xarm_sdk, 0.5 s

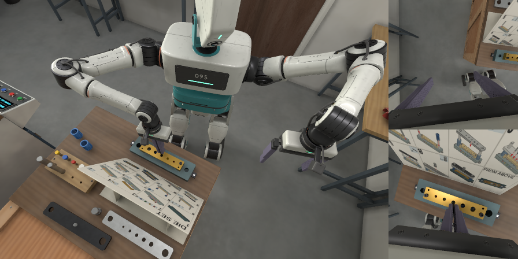R 367 -128 82, 13 11 -99, -11 -99 -12, 5. L 407 330 298, 0 0 -100, 0 -100 0, 128. Base. Camera 678 58 910, -47 -6 -88, -19 98 4
right.set_servo_cartesian([367.2, -128.1, 81.9, -172.8, -6.5, -7.0])
right.set_gripper_position(36)
left.set_servo_cartesian([407.1, 329.9, 298.0, 180.0, 0.0, 0.0])
left.set_gripper_position(850)
base.move(0.0, 0.0, 0.0)

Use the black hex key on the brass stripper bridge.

right.set_servo_cartesian([361.8, -133.1, 127.0, -172.6, -6.6, -6.8])
right.set_gripper_position(0)
left.set_servo_cartesian([407.1, 330.0, 298.0, 180.0, 0.0, 0.0])
base.move(-0.2, 0.0, 0.0)
